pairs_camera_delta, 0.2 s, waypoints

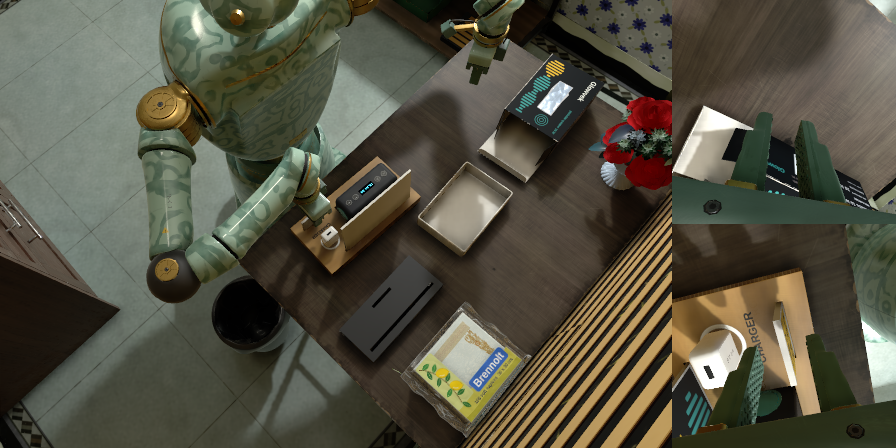R -56 -21 1123, 6 37 93, -65 -68 32, 35. L 322 -343 1142, 6 37 93, 38 -87 32, 20. Base. Camera 1857, -6 -37 -93

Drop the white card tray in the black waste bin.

R: position x=-2 y=-11 z=-50 rotation rx=+0.1 ry=+2.0 rz=+4.0 | L: position x=+0 y=-1 z=+0 rotation rx=-0.1 ry=+0.0 rz=+0.0 | base forward=+0 left=+0 turn_left=+0.0
